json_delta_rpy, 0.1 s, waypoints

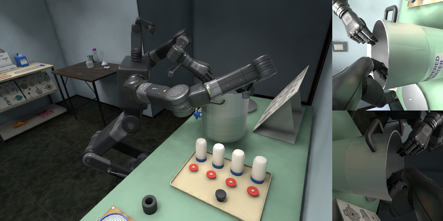R 569 -334 260, 50 42 -76, -64 77 0, 26, tips 15 26 124, 24 68 125, 6 67 126, -10 40 66, -22 39 59. L 425 -158 259, 50 42 -76, -64 77 0, 26, tips 15 -26 124, 24 -67 125, 6 -67 125, -10 -41 66, -22 -40 59. Base. Camera 220 -1144 641, -2 88 -48, 100 -2 -8

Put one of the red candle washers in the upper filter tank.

{"right": {"position": {"x": -1.1, "y": 0.0, "z": 38.0}, "rotation": {"roll": -0.4, "pitch": 0.3, "yaw": -0.6}, "grip": 0.48, "thumb": {"thumb_x": 0.0, "thumb_y": -11.0, "thumb_z": 0.0}, "index": {"index_x": 0.0, "index_y": 11.0, "index_z": 0.0}, "middle": {"middle_x": 0.0, "middle_y": 11.1, "middle_z": 0.0}, "ring": {"ring_x": -0.1, "ring_y": -0.2, "ring_z": -0.8}, "little": {"little_x": 0.4, "little_y": 0.1, "little_z": -0.2}}, "left": {"position": {"x": 0.5, "y": 1.2, "z": 37.2}, "rotation": {"roll": -0.5, "pitch": 0.5, "yaw": -0.5}, "thumb": {"thumb_x": 0.0, "thumb_y": 0.2, "thumb_z": 0.0}, "index": {"index_x": 0.4, "index_y": -0.7, "index_z": -0.3}, "middle": {"middle_x": 0.0, "middle_y": -0.1, "middle_z": 0.0}, "ring": {"ring_x": 0.0, "ring_y": 0.0, "ring_z": 0.1}, "little": {"little_x": 0.5, "little_y": 0.4, "little_z": 0.4}}, "base": {"forward": -0.3, "left": -0.3, "turn_left": 0.0}}
